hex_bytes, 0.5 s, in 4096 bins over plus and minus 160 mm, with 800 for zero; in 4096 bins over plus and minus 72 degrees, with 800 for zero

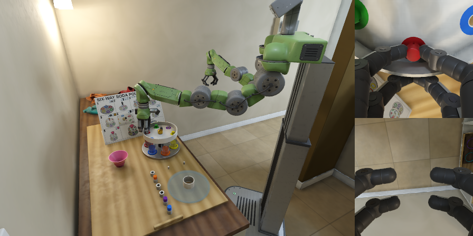R 273 526 1619, 0 100 0, -95 0 -32, 34, tips 19 -25 130, 18 25 130, -18 24 130, -18 -25 130. L -198 585 974, -5 100 0, -9 -1 -100, 9, tips 19 12 145, 18 -14 144, -18 -5 145, -18 4 145. Base. Camera 719, -1 46 89, 100 1 0

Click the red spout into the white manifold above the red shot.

8077FE7FA800800800BA980080080080080080080080080080080080080B80B807800800800FFF80080080080080B7F0800800800800800800800800800
